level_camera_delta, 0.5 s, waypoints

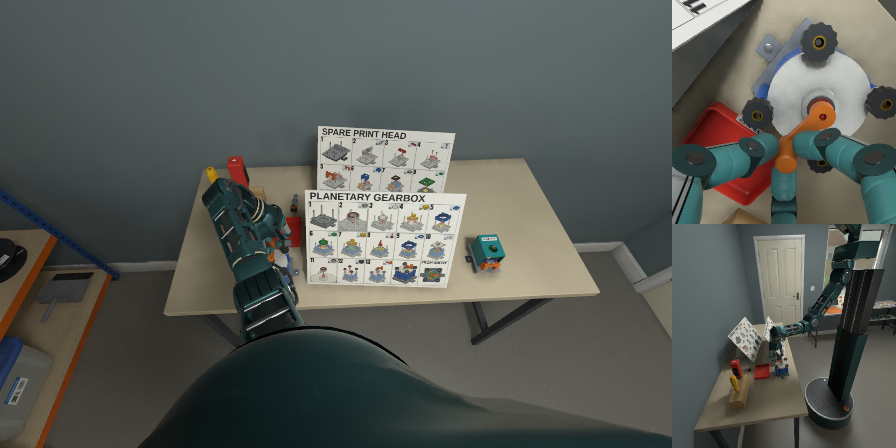R -180 736 438, -1 100 2, -98 0 -21, 14, tips 0 -14 153, 14 8 153, -14 8 153. Base. Camera 861, 0 82 57, 100 0 0

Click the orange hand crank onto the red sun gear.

R500500500500500500503t500498500i500501500m499501500 B500500500
